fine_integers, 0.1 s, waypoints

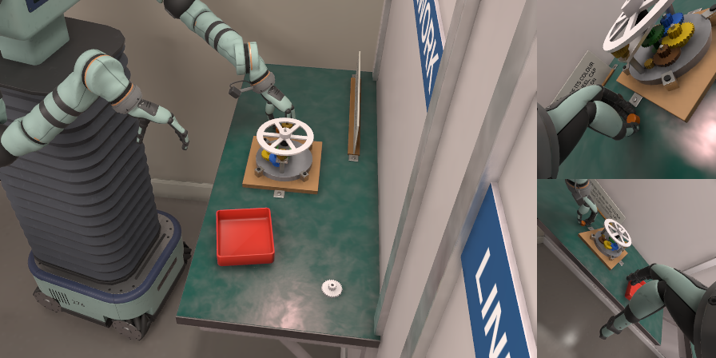R 408 -169 153, 0 0 -100, 96 26 0, 81, tips 13 -10 103, 18 89 104, 3 90 105. L 575 130 14, 0 0 -100, -100 4 0, 12, tips 13 -26 104, 20 -51 105, 5 -50 105. Base. Camera 930 -945 928, -24 67 -70, 94 34 1
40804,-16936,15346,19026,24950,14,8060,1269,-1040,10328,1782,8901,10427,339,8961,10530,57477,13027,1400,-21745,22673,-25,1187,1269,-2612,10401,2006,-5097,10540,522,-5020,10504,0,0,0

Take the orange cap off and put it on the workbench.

40827,-16938,15337,18819,25094,-15,8060,1258,-1031,10331,1784,8896,10429,337,8954,10534,57517,12988,1441,-21747,22670,-31,1411,1269,-2512,10401,2006,-5197,10540,522,-5120,10504,2,-1,0
